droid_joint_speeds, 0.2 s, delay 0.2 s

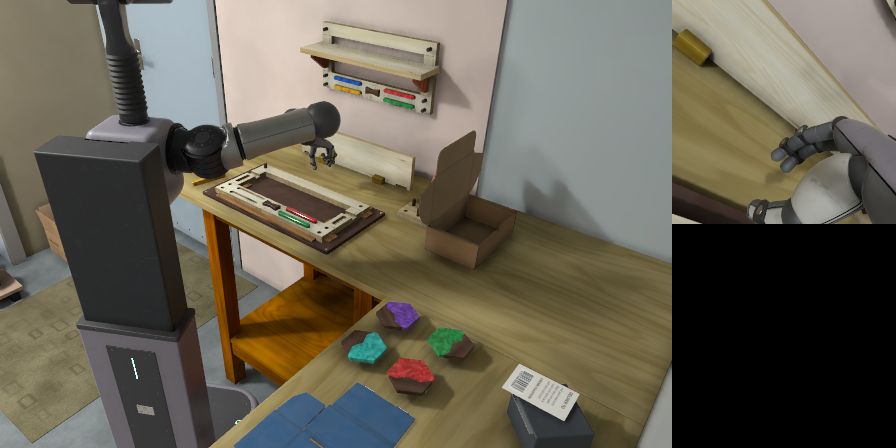R joints 116 64 47 104 -125 -69 98, 527 -337 967, 2 -2 -100, 67 -74 3, 37, tips 12 15 105, 20 64 105, 5 64 105, -8 34 55. Torso joints 826. Base. Camera -1026 -652 1728, 84 14 -53, 17 -98 1

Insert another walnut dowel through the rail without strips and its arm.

[0.17, 0.41, -0.11, -0.40, 0.00, 0.12, -0.33, 0.55, 0.000, 0.000, 0.000, 0.000, 0.000, 0.000, 0.000, 0.000, 0.000, 0.000, 0.000, 0.000, 0.000, 0.000, 0.000, 0.00]
